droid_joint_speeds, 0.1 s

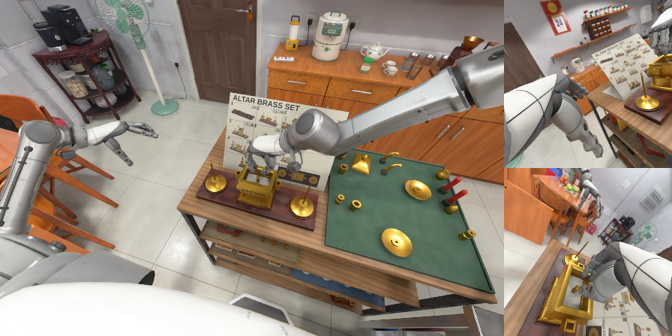R joints 106 31 -124 106 -13 -4 118, 502 122 175, 1 9 -100, 20 98 9, 15, tips 16 35 134, 25 67 135, 7 66 136, -11 44 71. L joints -13 48 34 114 92 -69 -20, 466 524 177, 25 -38 -89, -88 30 -38, 104, tips 9 10 133, 25 -112 135, 6 -113 135, -11 -113 131. Torso joints 803. Base. Camera 127 26 656, 60 19 -78, 30 -95 0

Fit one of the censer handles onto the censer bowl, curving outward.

[0.02, 0.01, 0.00, 0.01, 0.01, 0.01, 0.00, 0.85, 0.000, 0.000, 0.000, 0.000, 0.000, 0.000, 0.000, 0.000, 0.000, 0.000, 0.000, 0.000, 0.00, 0.00, 0.00, 0.00, 0.00, 0.00, 0.00, 0.00, 0.000, 0.000, 0.000, 0.000, 0.000, 0.000, 0.000, 0.000, 0.000, 0.000, 0.000, 0.000, 0.000, 0.000, 0.000, 0.00]
